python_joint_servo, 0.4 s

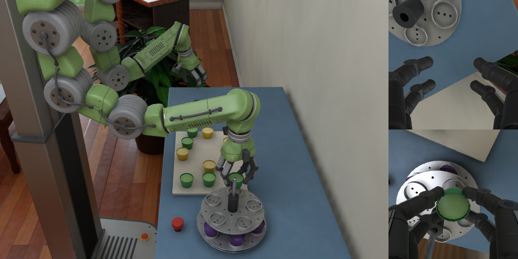R joints -1 1 49 57 129 136 100, 541 -192 138, 0 0 -100, 87 48 0, 23, tips 19 -19 146, 18 20 146, -18 21 146, -18 -21 146. L joints 42 -17 16 115 138 116 61, 344 452 111, 21 27 -94, -79 61 0, 54, tips 19 35 147, 18 -35 147, -18 -34 147, -18 34 147. Torso joints 816. Base. Camera 518 -1054 919, -9 81 -58, 99 12 0
right.servo_j([-0.012, 0.025, 0.851, 0.995, 2.246, 2.378, 1.753])
right.gripper.move(0.023)
right.move_thumb(0.019, -0.019, 0.146)
right.move_index(0.018, 0.020, 0.146)
right.move_middle(-0.018, 0.021, 0.146)
right.move_ring(-0.018, -0.021, 0.146)
left.servo_j([0.728, -0.292, 0.288, 2.006, 2.402, 2.032, 1.061])
left.gripper.move(0.054)
left.move_thumb(0.019, 0.035, 0.147)
left.move_index(0.018, -0.035, 0.147)
left.move_middle(-0.018, -0.034, 0.147)
left.move_ring(-0.018, 0.034, 0.147)
torso.move(0.816)
base.move(0.000, 0.000, 0.000)

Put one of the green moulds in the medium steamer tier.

right.servo_j([-0.013, 0.049, 0.763, 1.006, 2.310, 2.284, 1.818])
right.gripper.move(0.008)
right.move_thumb(0.019, -0.011, 0.143)
right.move_index(0.018, 0.008, 0.142)
right.move_middle(-0.018, 0.008, 0.142)
right.move_ring(-0.018, -0.008, 0.142)
left.gripper.move(0.053)
left.move_thumb(0.019, 0.034, 0.147)
left.move_index(0.018, -0.036, 0.147)
left.move_ring(-0.018, 0.034, 0.146)
